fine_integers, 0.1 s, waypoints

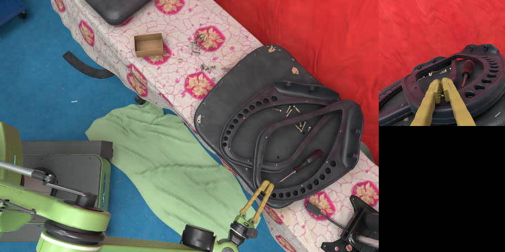R 1005 -21 107, 58 82 1, 81 -57 -12, 0. Camera 769 -83 1103, -3 27 -96, 100 0 -3
100516,-2060,10687,-16575,-7359,-15653,0

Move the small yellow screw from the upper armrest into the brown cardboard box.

100496,-2106,10855,-16558,-7472,-15716,0
